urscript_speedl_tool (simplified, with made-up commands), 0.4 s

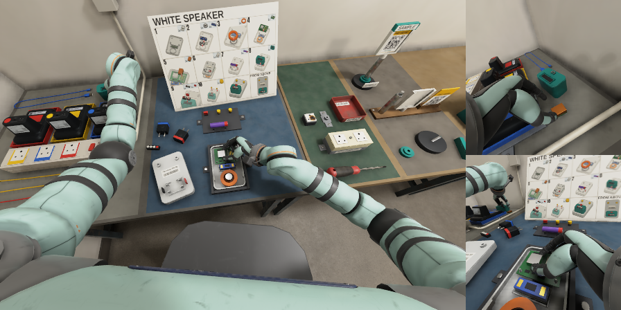R -31 513 278, -76 65 -9, -11 0 99, 10, tips 14 24 104, 14 56 105, 5 37 53. L -434 492 548, -5 89 45, 99 0 13, 18, tips 13 -18 104, 13 -61 105, 5 -37 62. Base. Head 4 54. Camera 540, -1 88 47, 100 1 0

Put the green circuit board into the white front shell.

right: speedl(in_tool([0.000, 0.000, 0.000, 0.00, 0.00, 0.00]), a=5)
right: rq_move(255)
right: set_thumb([-0.002, -0.023, 0.006])
right: set_index([-0.002, 0.022, 0.007])
right: set_middle([0.000, 0.000, 0.000])
left: speedl(in_tool([0.000, -0.004, 0.063, 0.00, 0.00, 0.00]), a=5)
left: rq_move(197)
left: set_thumb([0.000, 0.000, 0.000])
left: set_index([0.000, 0.000, 0.000])
left: set_middle([0.000, 0.000, 0.000])
set_base([0.000, 0.000, 0.000])
set_head([0.00, 0.00])
